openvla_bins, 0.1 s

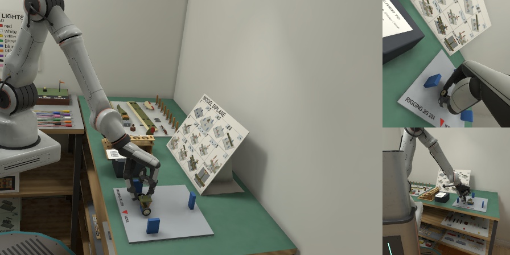R -172 234 1363, -4 100 6, 93 2 36, 12, tips 21 43 176, 22 89 178, 9 64 89, -15 60 80, -31 59 73. Base. Camera 793, 16 -91 -38

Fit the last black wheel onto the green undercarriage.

128 128 128 128 128 128 0 128 128 128 128 128 128 128 128 128 128 128 128 128 128 128 128 128 128
